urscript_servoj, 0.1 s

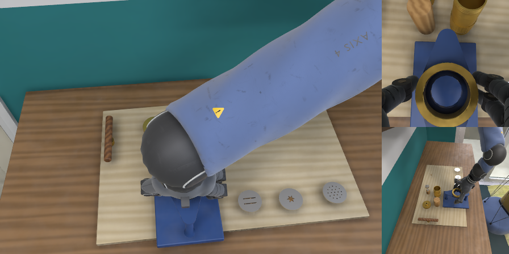R joints 121 17 -123 116 -67 -1 -62, 741 -51 858, 30 -14 -94, -40 -92 1, 84, tips 0 -54 177, 15 53 178, -15 52 178. Torso joints 547. Camera 424 88 1551, 53 -26 -81, -46 -89 -1
servoj([2.1059, 0.2885, -2.1406, 2.0223, -1.1695, -0.0103, -1.0824])
rq_move(114)
set_thumb([0.000, -0.054, 0.177])
set_index([0.015, 0.053, 0.178])
set_middle([-0.015, 0.052, 0.178])
set_torso([0.547])

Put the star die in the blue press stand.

servoj([2.1380, 0.3004, -2.1199, 2.0279, -1.1843, 0.0250, -1.0978])
rq_move(113)
